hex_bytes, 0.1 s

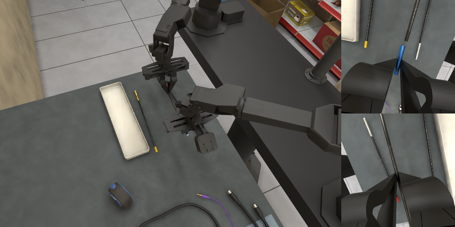R 17 645 518, 8 98 -20, -93 1 -36, 5. L 76 644 361, -5 99 12, 93 0 36, 7. Camera 737, 4 84 55, 100 -4 0

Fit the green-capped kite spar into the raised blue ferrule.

7EA7FA7FD8127EE7FDFFF8227FA7FC7EE846819FFF
